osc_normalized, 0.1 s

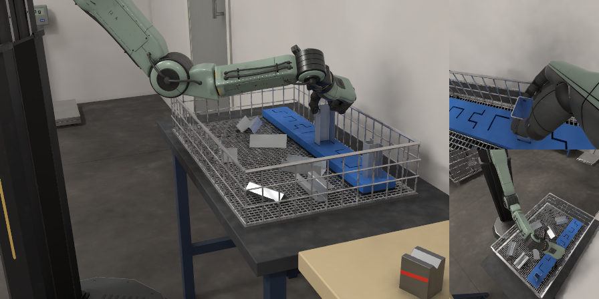R 703 220 150, -28 57 -77, 89 45 0, 27, tips 19 24 148, 20 85 150, 8 54 76, -13 52 68. Base. Camera 709 -1371 644, -17 92 -36, 98 17 -4

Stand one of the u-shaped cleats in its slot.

[-0.002, 0.000, -0.012, 0.000, 0.000, 0.000, 0.80, 0.000, 0.000, 0.000, 0.000, 0.000, 0.000, 0.000, 0.000, 0.000, 0.000, 0.000, 0.000, 0.000, 0.000, 0.000]
